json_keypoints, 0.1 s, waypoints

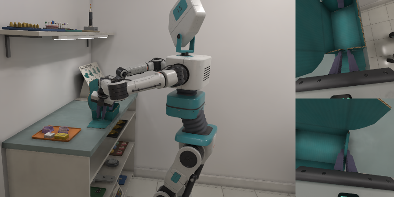R 572 -32 29, 25 8 -97, 30 -96 0, 9. L 518 184 36, 32 -34 -88, -93 -28 -23, 20. Base. Camera -356 1538 547, 38 -90 -24, -92 -40 4
{"right": {"points": [541.9, -41.2, 144.5, 567.6, -18.0, 28.8, 576.1, -45.3, 28.7]}, "left": {"points": [480.0, 225.6, 141.7, 499.3, 178.8, 31.1, 536.7, 190.0, 40.1]}, "base": [0.0, 0.0, 0.000]}

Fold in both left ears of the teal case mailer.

{"right": {"points": [542.0, -39.9, 144.2, 568.8, -21.1, 28.3, 574.6, -40.3, 28.3]}, "left": {"points": [491.9, 200.7, 150.6, 491.4, 147.8, 36.6, 561.4, 169.1, 50.8]}}
